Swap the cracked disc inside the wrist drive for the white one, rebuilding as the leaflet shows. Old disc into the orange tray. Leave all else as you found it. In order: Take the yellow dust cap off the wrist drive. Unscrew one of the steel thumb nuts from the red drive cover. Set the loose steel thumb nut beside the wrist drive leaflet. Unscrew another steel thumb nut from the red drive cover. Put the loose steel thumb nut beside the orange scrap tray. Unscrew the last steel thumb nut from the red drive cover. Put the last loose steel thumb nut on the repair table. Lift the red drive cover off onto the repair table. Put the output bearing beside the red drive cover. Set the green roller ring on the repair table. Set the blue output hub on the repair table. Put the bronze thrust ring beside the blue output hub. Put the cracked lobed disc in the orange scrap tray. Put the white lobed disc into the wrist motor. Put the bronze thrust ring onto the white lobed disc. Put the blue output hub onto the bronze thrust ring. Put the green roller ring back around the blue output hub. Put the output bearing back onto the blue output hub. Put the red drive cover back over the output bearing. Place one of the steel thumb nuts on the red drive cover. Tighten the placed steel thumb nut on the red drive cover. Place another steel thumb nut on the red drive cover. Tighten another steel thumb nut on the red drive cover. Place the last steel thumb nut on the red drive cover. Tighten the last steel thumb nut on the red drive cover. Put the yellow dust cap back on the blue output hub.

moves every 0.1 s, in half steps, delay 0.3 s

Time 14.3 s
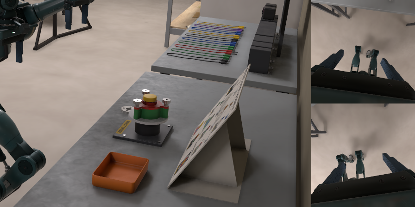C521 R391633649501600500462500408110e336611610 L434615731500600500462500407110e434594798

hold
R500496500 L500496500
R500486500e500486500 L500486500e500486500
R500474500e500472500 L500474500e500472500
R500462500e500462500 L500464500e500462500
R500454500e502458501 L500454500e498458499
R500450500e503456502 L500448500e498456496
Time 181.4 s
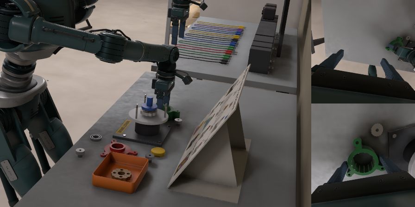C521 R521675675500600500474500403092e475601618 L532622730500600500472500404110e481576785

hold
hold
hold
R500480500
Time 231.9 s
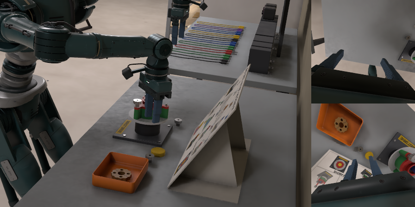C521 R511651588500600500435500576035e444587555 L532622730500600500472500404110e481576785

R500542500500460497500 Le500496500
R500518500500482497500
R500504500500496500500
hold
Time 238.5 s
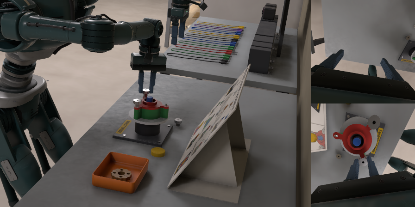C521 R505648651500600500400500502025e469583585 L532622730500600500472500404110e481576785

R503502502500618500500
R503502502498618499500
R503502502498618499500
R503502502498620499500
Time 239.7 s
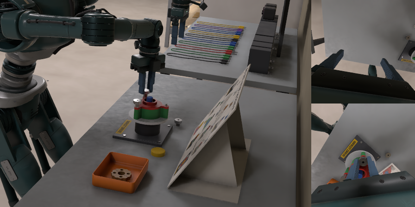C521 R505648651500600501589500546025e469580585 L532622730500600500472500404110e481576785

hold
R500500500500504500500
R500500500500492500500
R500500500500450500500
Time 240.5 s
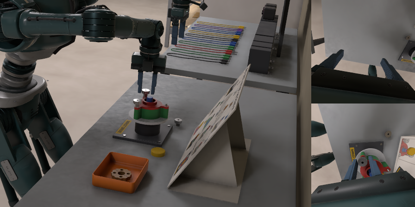C521 R505648651500600500600500509033e469579586 L532622730500600500472500404110e481576785

R500500500502382501500
R501500498500382500500
R500500500500384500500
R500500500502384501500
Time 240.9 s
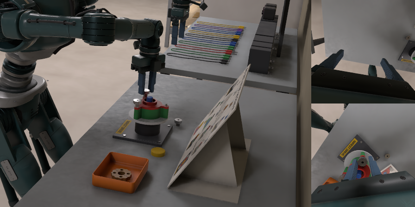C521 R505648651500600500557500582033e469581585 L532622730500600500472500404110e481576785

R500500500503384500500e500498500
R500500500501382498500
R500500500500384500500
R499500502502384501500
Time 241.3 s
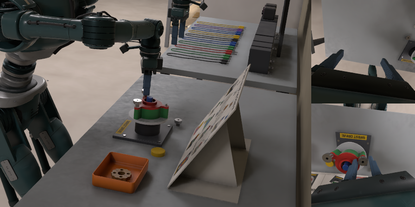C521 R505648651499600500472500596033e469582585 L532622730500600500472500404110e481576785

R500500500502382501500
R500500500501382498500
R500500500501384498500
R500500500502382501500
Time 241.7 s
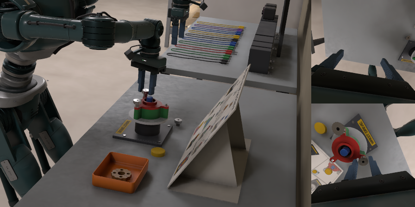C521 R505648651500600500408500539033e469583585 L532622730500600500472500404110e481576785

R500500500502384501500
R500500500500384500500
R500500500500384500500e500500500
R500500500502382501500
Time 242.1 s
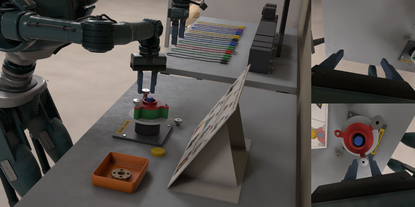C521 R505648651500600500417500444033e469585585 L532622730500600500472500404110e481576785

R500500500502382501500
R500500500500384500500
R500500500501384498500
R500500500503384500500
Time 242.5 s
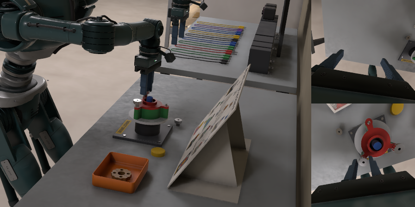C521 R505648651500600500480500402033e469586585 L532622730500600500472500404110e481576785

R500500500500392500481e500498500
R500500500500434500500
R500500500500476500500
hold
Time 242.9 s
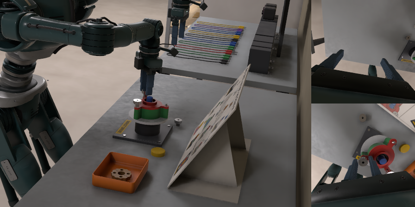C521 R505648651500600501562500422033e469586585 L532622730500600500472500404110e481576785

hold
hold
R501502498500548500500
R501502498500598500500
R500502500497616500500
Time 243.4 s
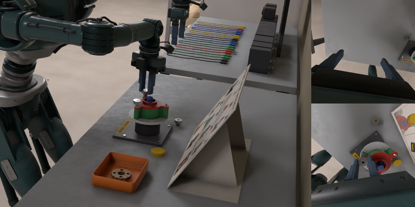C521 R505648651500600500577500436025e469586585 L532622730500600500472500404110e481576785

R500502500497618500500
R500502500497618500500e500492503
R500502500498616499500
R500502500498616499500
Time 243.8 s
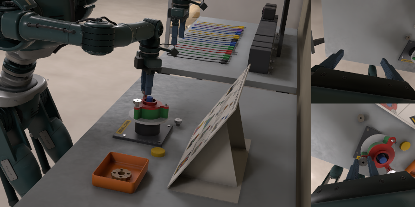C521 R505648651500600500518500402025e469586585 L532622730500600500472500404110e481576785

R500502500499616502500
R500500503499616502500
R500500503497616500500
R500500503497616500500
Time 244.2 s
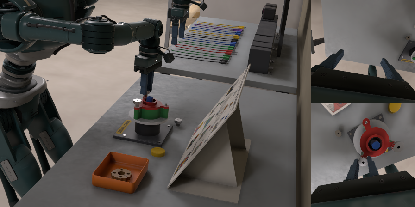C521 R505648651500600500435500424025e469585584 L532622730500600500472500404110e481576785

R500500503500618500500
R502500504500618500500
R503500502500616500500e503488507
R503500502500618500500
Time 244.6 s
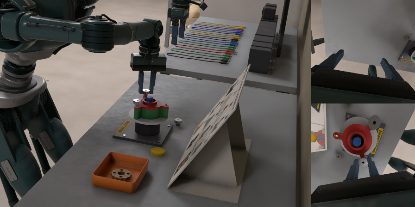C521 R505648650500600500400500502025e469584585 L532622730500600500472500404110e481576785

R503500502498618499500
R503500502498618499500
R503500502498618499500
R504500501498616499500
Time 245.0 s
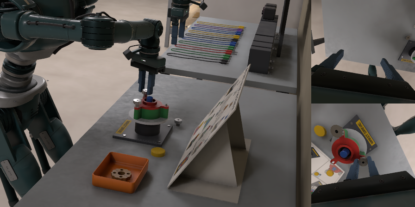C521 R505648651500600500438500579025e469582585 L532622730500600500472500404110e481576785

R504500501498618499500
R504500501497618500500
R504500501497616500500
R504500501497616500500
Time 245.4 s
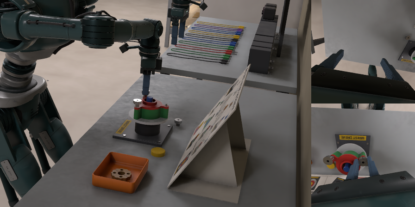C521 R504648651500600501522499598025e469581585 L532622730500600500472500404110e481576785

R503500500497616500500
R503500500497618500500
R503500500497608500515
R503500500497568500508
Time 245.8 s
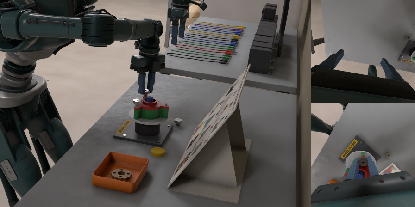C521 R505648651500600501589500545025e469580585 L532622730500600500472500404110e481576785

hold
hold
R500498500500492500500e500494503
R500498500500450500500e498494499
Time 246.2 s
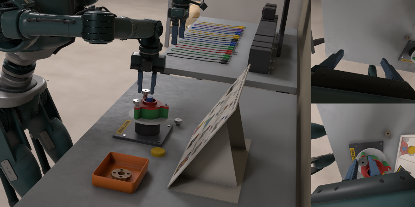C521 R505648651500600500599500483033e469579586 L532622730500600500472500404110e481576785

R500500500502406501500
R498502499502388501500
R501500498500384500500
R500500500501382498500
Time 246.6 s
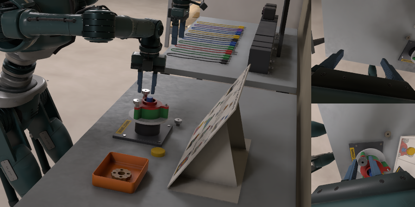C521 R505648651500600500598500519033e469579586 L532622730500600500472500404110e481576785

R499500502502382501500
R500500500502382501500
R500500500501384498500
R500500500501384498500
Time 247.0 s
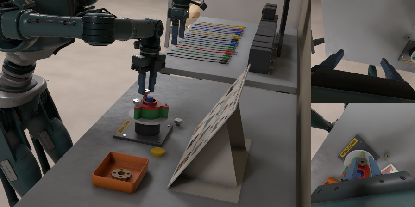C521 R505648651500600500557500582033e469581586 L532622730500600500472500404110e481576785

R500500500502384501500e500500500
R500500500502384501500
R500500500500382500500
R500502500501382498500
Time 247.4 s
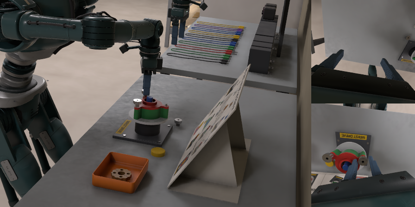C521 R505648651500600500473500596033e469582585 L532622730500600500472500404110e481576785

R500500500503382500500
R500500500502384501500
R500500500500384500500
R500500500500384500500
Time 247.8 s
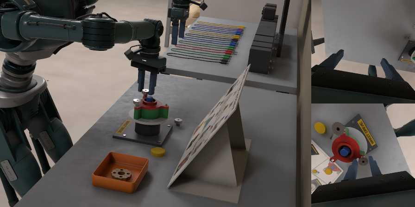C521 R505648651500600500408500539033e469584585 L532622730500600500472500404110e481576785

R500500500502384501500e500500500
R500500500502382501500
R500500500500382500500
R500500500500384500500
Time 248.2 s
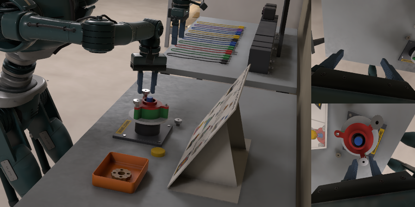C521 R505648651500600500411500454033e469585585 L532622730500600500472500404110e481576785

R500500500502384501500
R500500500502382501500
R500500500503384500500
R500500500503384500500e500496500
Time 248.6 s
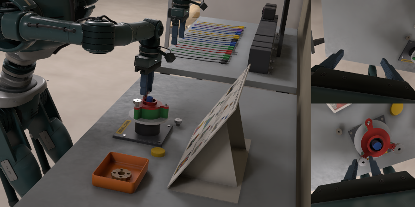C521 R505648651500600500480500402033e469586585 L532622730500600500472500404110e481576785

R500500500500390500481
R500500500500432500500
hold
hold
